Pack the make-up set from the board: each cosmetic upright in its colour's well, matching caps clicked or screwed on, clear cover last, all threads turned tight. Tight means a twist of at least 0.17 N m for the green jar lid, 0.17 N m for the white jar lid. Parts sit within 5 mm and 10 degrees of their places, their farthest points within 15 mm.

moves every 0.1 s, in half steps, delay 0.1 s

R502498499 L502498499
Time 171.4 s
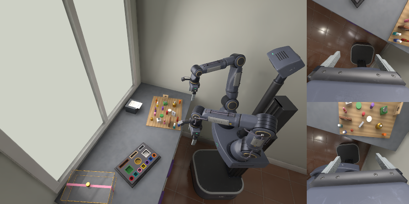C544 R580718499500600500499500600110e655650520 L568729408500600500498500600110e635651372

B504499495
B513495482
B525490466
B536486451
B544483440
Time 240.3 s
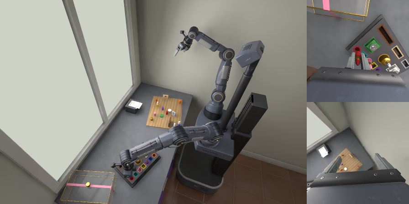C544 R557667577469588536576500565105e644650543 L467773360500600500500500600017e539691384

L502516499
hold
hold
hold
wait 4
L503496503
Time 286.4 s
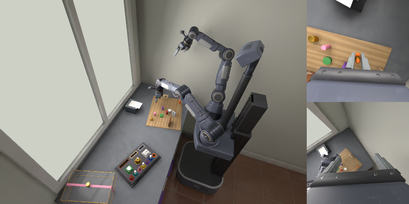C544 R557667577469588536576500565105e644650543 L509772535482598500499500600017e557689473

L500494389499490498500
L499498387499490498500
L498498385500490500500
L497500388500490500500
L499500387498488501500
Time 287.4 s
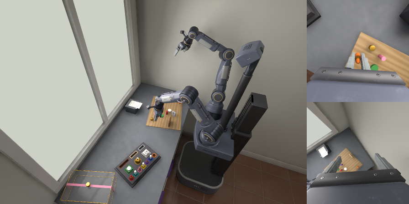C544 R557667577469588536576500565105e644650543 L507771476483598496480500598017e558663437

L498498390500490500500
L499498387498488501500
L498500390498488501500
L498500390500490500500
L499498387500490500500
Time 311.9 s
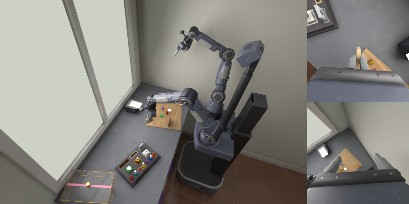C544 R557667577469588536576500565105e644650543 L492761464485599492453500588010e556662430

L460498395500480500500
L460498397500480500500
L460498395500480500500
L459498393501480502500
L459500393501480502500
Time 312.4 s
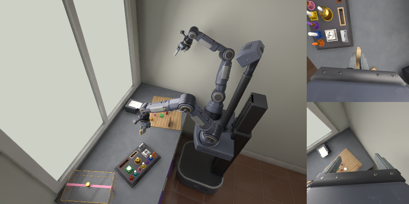C544 R557667577469588536576500565105e644650543 L482761437487599489438500578010e553664420

L460502395500480500500
L460508397500484500500
L460516397498488501500
L468534416498492501500
L479554446
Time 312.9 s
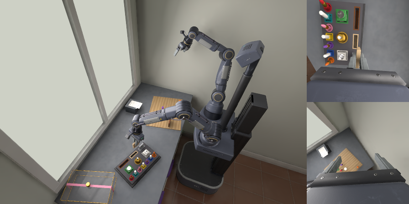C544 R557667577469588536576500565105e644650543 L470763409489599487426500568010e547670411

L491554478
L498536492
L502516499
hold
hold
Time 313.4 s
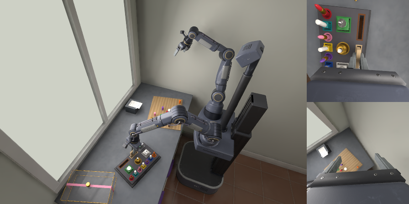C544 R557667577469588536576500565105e644650543 L467774402489598487425500566010e541676409

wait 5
L502498501
hold
hold
hold
L502510501502500499500
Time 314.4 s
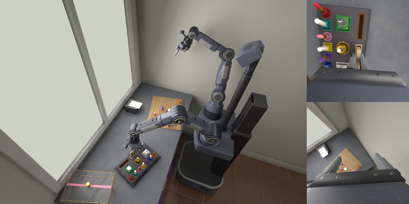C544 R557667577469588536576500565105e644650543 L467775402489598487425500566010e541676409

L501520502
L501526502
L500524500
L502520501
L502510501
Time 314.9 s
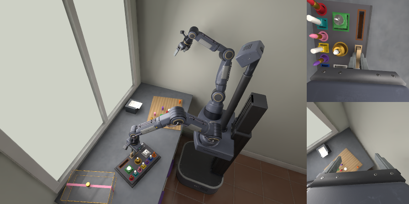C544 R557667577469588536576500565105e644650543 L467780402489599487425500566010e539679409

L502502501
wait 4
L504500499500500500519
hold
hold
hold
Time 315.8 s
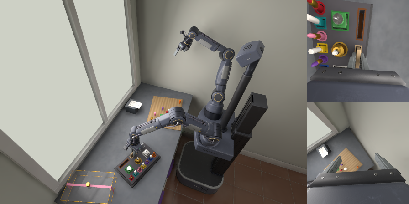C544 R557667577469588536576500565105e644650543 L467781402489599487425500566020e539679409

hold
hold
L501482502
L502454501
L515436514501498502500
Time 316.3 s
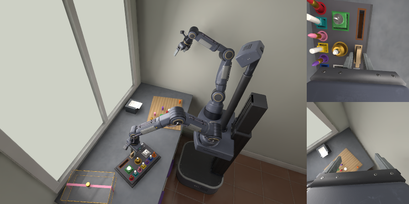C544 R557667577470588536576500565105e644650543 L467779402489599487425500566029e539679409

L539440538500494500500
L559456562500490500500
L568474573500488500500
L575486580500486500500
L577494579500484500500
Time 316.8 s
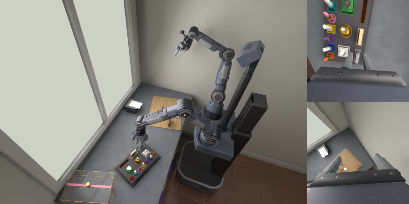C544 R557667577470588536576500565105e644650543 L480768416489599487420500561029e549667414

L574496578500484500500e534474527
L574498578501484498500
L573498576499484498500
L574498578500484500500
L574498578500484500500
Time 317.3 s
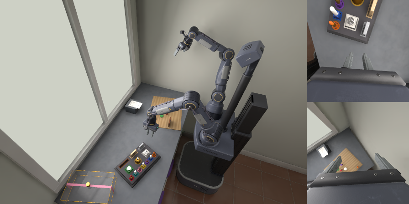C544 R557667577469588536576500565105e644650543 L499767437492599485412500548029e559660422

L574498578500484500500
L573500576500484500500
L575500580502484499500
L573498576502484499500
L573500576500484500500
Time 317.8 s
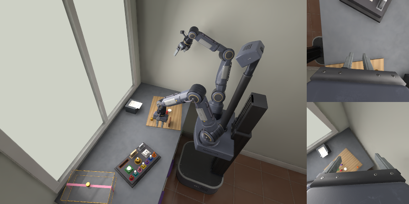C544 R557667577470588536576500565105e644650543 L518767458494599484406500535029e567656432

L574502578500484500500
L574504578500486500500
L568512571502490499500
L557520558502494499500
L539524538
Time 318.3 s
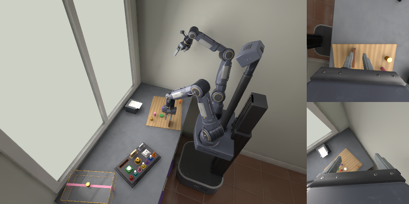C544 R557667577469588536576500565105e644650543 L536769478495599484403499523029e575655444

L517520516
L505514503
hold
hold
hold
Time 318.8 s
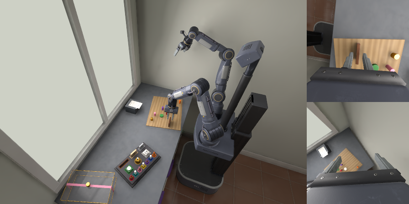C544 R557667577469588536576500565105e644650543 L540773481496599484403500523029e576657450

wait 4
L499500498
hold
hold
hold
L501518498499498498500
L499536498498498499500
L499544498e477522526
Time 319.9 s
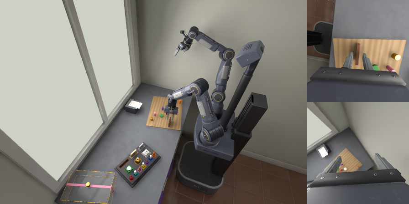C544 R557667577469588536576500565105e644650543 L540776481497599483402501522029e575658451

L501538498
L501526496
L501514498
L501506498
hold
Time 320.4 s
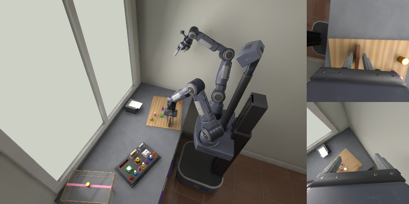C544 R557667577469588536576500565105e644650543 L539783481497598483402500522029e571662456

hold
hold
hold
L502498499500500500471
hold
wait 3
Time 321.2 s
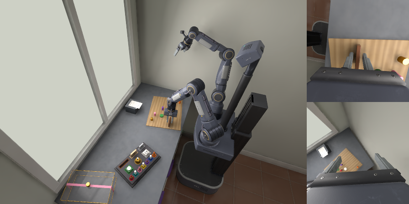C544 R557667577469588536576500565105e644650543 L540783481497598482402501522022e571662456

hold
hold
hold
L499484496
L498456494
L487430485500502500500
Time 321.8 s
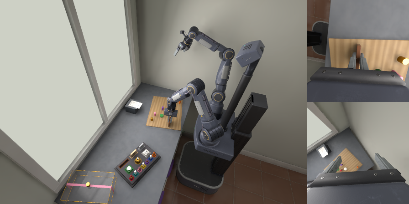C544 R557667577469588536576500565105e644650543 L540782481497598482402501522010e571662455

L474416468500506500500
L454420447500510500500
L438440429500512500500
L430466421500512500500
L426482416500512500500
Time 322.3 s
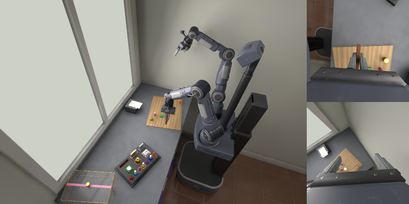C544 R557667577469588536576500565105e644650543 L530764471496598483404500528010e574654439

L423492413500514500500
L424498415500514500500
L426500416498512501500
L424498417499512502500
L424498415501514502500
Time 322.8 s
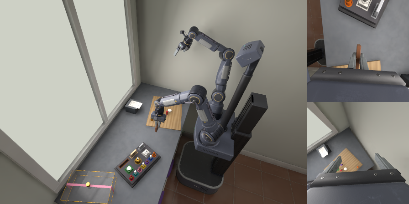C544 R557667577469588536576500565105e644650543 L510762449494598484408501539010e567655428

L424498415500514500500
L423500413500514500500
L424500415500514500500
L426500414501512502500
L427498418501512502500
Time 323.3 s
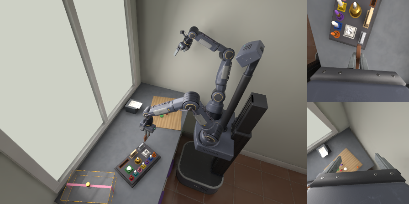C544 R557667577469588536576500565105e644650543 L489762426492599485414501551010e557660419

L424498415499514502500
L424498417498514501500
L425500418500514500500
L424502415500514500500
L426508416501512502500
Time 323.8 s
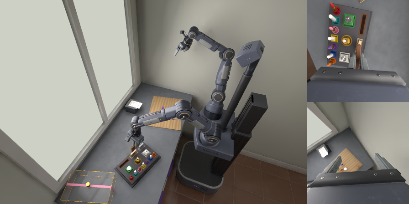C544 R557667577469588536576500565105e644650543 L469762404490599486420501561010e546671411

L429516419501508502500
L440532433501506502500
L459554454
L480554477
L494536494
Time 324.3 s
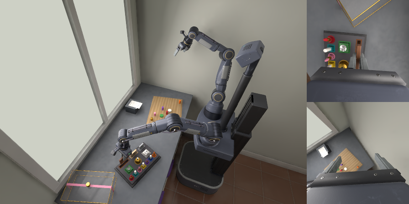C544 R557667577469588536576500565105e644650543 L452770385489599487425500566010e533690403

L500514500
L502504501
hold
hold
hold
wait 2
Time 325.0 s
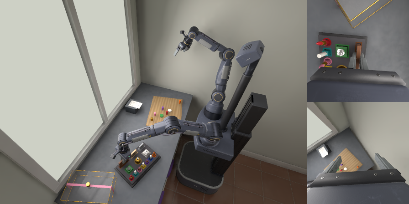C544 R557667577469588536576500565105e644650543 L451775384489599487425500566010e532693403

hold
L504496501
hold
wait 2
L503510503
L503522503498502501500
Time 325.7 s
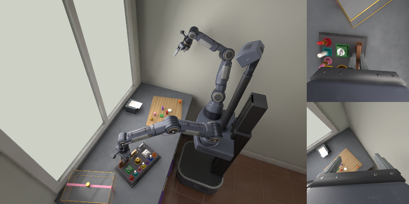C544 R557667577469588536576500565105e644650543 L451775384489599487425500566010e532693403

L502526501
L502522499
L502518501
L502510501
L502504501
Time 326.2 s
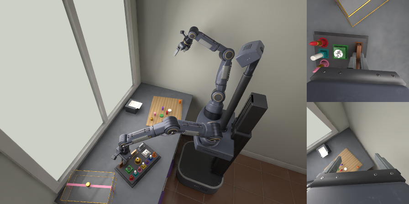C544 R557667577469588536576500565105e644650543 L451781384488598486426500567010e531695404

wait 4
L502500501500500500527
hold
hold
hold
L502496499
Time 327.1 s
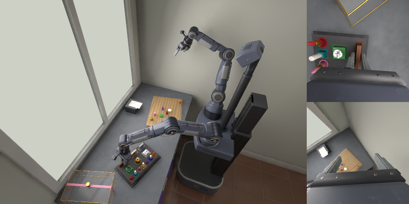C544 R557667577469588536576500565105e644650543 L451782385489598486426501567026e531695404

hold
L502480499
L502452501
L510436520500502500500
L527440553502504499500
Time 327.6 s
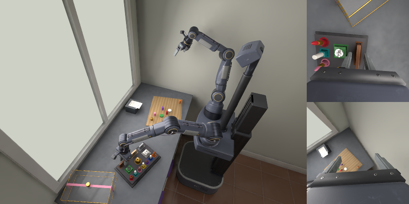C544 R557667577470588536576500565105e644650543 L451777385488598486426500567037e532693404

L540456584501510498500
L546474595501516498500e531446526
L547488599503518497500
L548494600503520497500
L547498599503520495500
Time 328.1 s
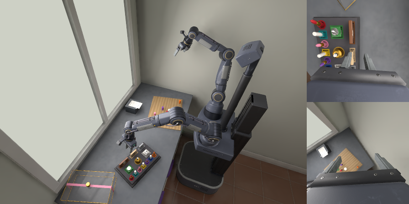C544 R557667577470588536576500565105e644650543 L461768405489599489433500574037e540678410

L548500600503520495500
L548500600503520495500
L548500602503520495500
L550498602503522495500
L549498600503520495500
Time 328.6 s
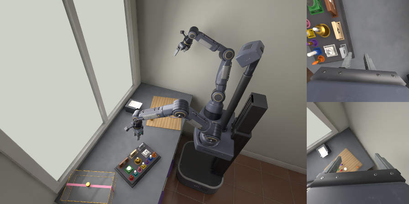C544 R557667577470588536576500565105e644650543 L473768432491599493448501585037e545672418

L549498600503520495500
L547500599503520495500
L548500600503520495500
L547500599503520495500
L549500600503520495500
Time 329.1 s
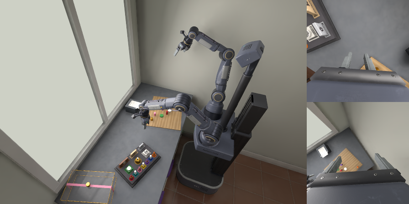C544 R557667577469588536576500565105e644650543 L485768459494600496465501594037e548669428

L549498598503520495500
L550500602503522495500
L546502597501520496500
L546506597501520496500e498520547
L547512599501518498500
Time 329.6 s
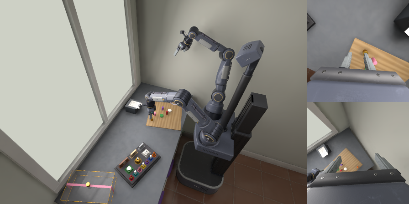C544 R557667577469588536576500565105e644650543 L497768485498600498483501599037e549671440

L542524583501512498500
L535540567501508498500
L521540540
L509530516
L502514499
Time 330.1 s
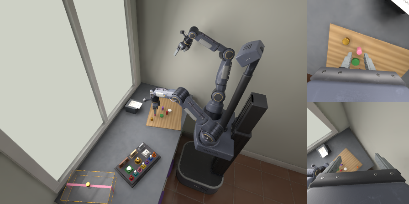C544 R557667577469588536576500565105e644650543 L507776506501600499494501600037e549678453

L501506496
hold
hold
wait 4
L499498496
hold
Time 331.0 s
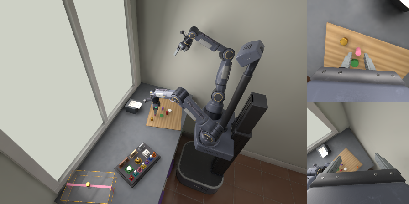C544 R557667577469588536576500565105e644650543 L507778506501600499494501600037e548679453

hold
hold
L498516499
L496532499502500501500
L498538499
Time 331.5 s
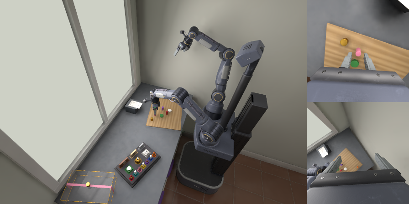C544 R557667577469588536576500565105e644650543 L507779506500600499494501600037e548680453

L499530498
L501520498
L501512498
hold
L499500498
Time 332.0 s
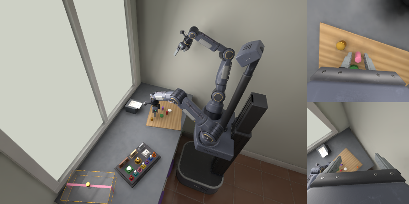C544 R557667577469588536576500565105e644650543 L506787506500600500494500600037e546683455

hold
hold
hold
L502498499500500500463
hold
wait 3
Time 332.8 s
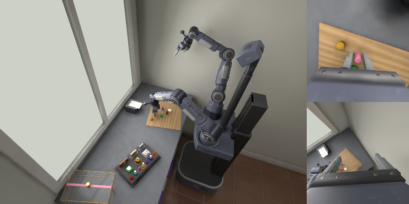C544 R557667577469588536576500565105e644650543 L506787506500600500494500600023e546684455

hold
L501484496
L501456496
L500426485
L497408470
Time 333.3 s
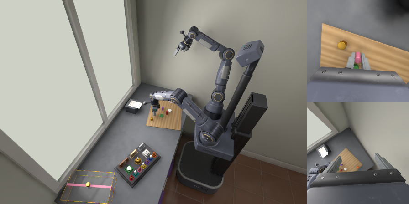C544 R557667577469588536576500565105e644650543 L506783506500600500493500600018e547681454

L491406444
L486424421
L482448401
L479470391
L479486389
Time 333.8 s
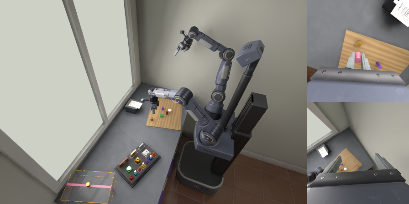C544 R557667577469588536576500565105e644650543 L503763490500600500494500600018e552668439

L480494387
L480498387
L479498383
L478500387
L477498386
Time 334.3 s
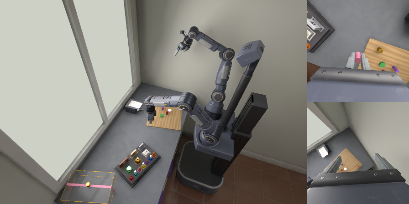C544 R557667577469588536576500565105e644650543 L497761460500600500494500600018e554663422

L480498387
L479498385
L479500385
L478498387498498501500
L478498387
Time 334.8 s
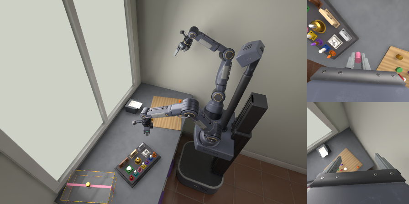C544 R557667577469588536576500565105e644650543 L491761430500600500494500600018e555663408

L479498389
L479498385500500500500
L481498389
L481502389
L478504387e485528459
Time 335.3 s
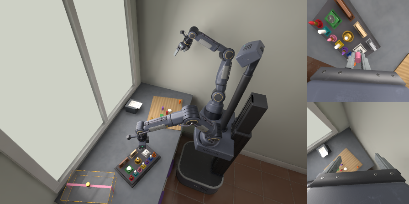C544 R557667577469588536576500565105e644650543 L485761400500600500493500600018e555665398

L480508395
L484514407
L489520436
L495520470
L500514494
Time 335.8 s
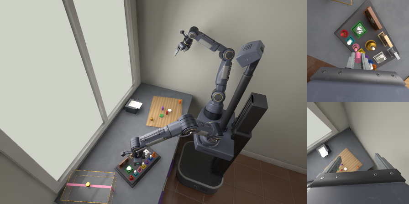C544 R557667577469588536576500565105e644650543 L480764375500600500493500600018e550673389

hold
hold
hold
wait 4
L505498503
hold
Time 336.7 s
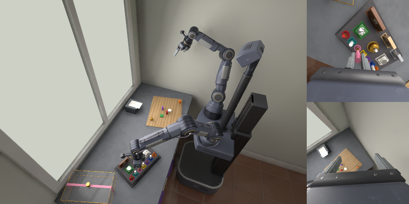C544 R557667577469588536576500565105e644650543 L480766374500600500493500600018e550674389

hold
hold
L502512499
L504526499501498502500
L504534499
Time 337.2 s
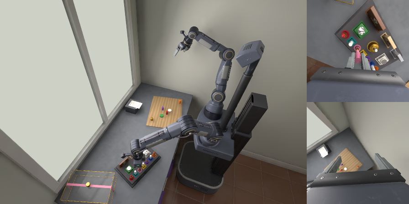C544 R557667577469588536576500565105e644650543 L480767374500600500493500600018e550674389

L502534501
L502534501
L502528499
L502526499
L502524499
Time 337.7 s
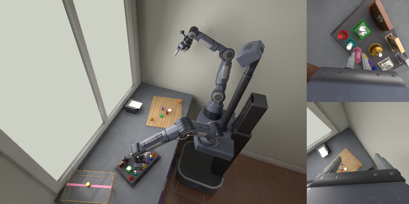C544 R557667577469588536576500565105e644650543 L481776374499600500492500600018e547677388

L502528501
L502536501
L503536503
L503534503
L504520501
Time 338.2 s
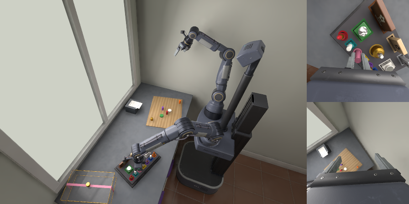C544 R558667577469588536576500565105e644650543 L480777374499600499492501600018e546679388

L504504501
L504492501
L505482503
L503480503
hold
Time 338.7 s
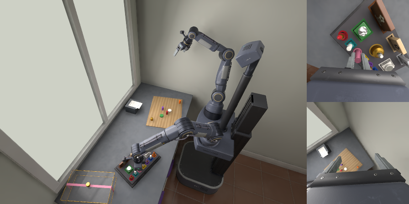C544 R557667577470588536576500565105e644650543 L480776374499600500492500600018e547677388

hold
hold
hold
L502506501
L502514501
L502512501
